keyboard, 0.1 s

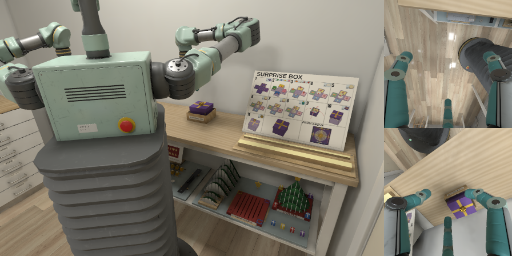R -31 326 1075, 3 100 -1, -1 1 100, 75, tips 0 -46 146, 39 23 147, -40 23 146. L -565 286 1043, 0 100 0, 100 0 9, 142, tips 0 82 147, 71 -41 147, -71 -41 147. Base. Camera 1342, -2 44 90, 100 4 0

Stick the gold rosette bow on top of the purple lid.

R> a3 f2 s6 j1 x1
